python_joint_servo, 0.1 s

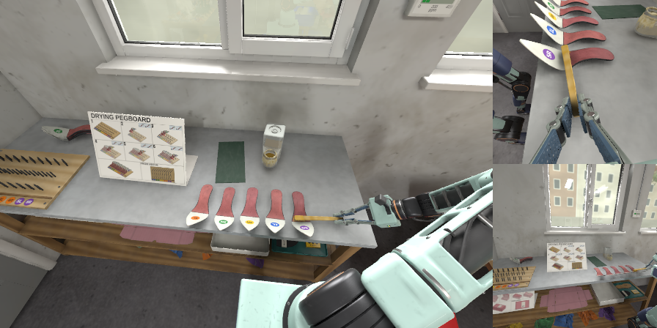R joints 57 64 11 93 27 60 8, 388 -182 31, 10 72 -68, 97 9 23, 13. Torso joints 404. Base. Head 6 49. Camera -2 143 758, 66 7 -75, 10 -99 0
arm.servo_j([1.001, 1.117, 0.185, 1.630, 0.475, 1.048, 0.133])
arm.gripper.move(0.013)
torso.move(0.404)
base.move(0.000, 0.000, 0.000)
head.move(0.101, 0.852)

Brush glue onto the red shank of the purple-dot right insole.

arm.servo_j([1.009, 1.138, 0.169, 1.563, 0.460, 1.095, 0.138])
arm.gripper.move(0.009)
head.move(0.098, 0.850)
